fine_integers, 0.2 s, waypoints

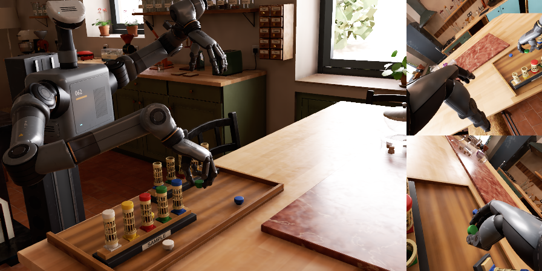R 620 -211 77, 0 0 -100, 95 31 0, 20, tips 17 29 123, 25 66 124, 6 64 124, -13 40 61. L 504 161 334, 0 0 -100, -97 26 0, 96, tips 17 13 122, 29 -106 123, 6 -107 125, -18 -107 121. Camera 1048 -1196 549, -37 88 -30, 93 37 -4
61953,-21105,7743,18407,25454,63,2000,1656,2855,12334,2526,6609,12413,560,6402,12437,-1323,4029,6102,50386,16074,33416,-19159,24885,8,9600,1686,1265,12196,2906,-10597,12349,560,-10689,12459,-1799,-10703,12099

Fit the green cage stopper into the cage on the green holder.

58357,-19543,11327,18571,25422,52,498,1766,3564,12231,2527,6219,12418,560,6014,12339,-1321,4031,5883,50378,16077,33397,-19160,24878,7,9600,1684,1263,12196,2906,-10597,12349,560,-10689,12459,-1799,-10703,12099
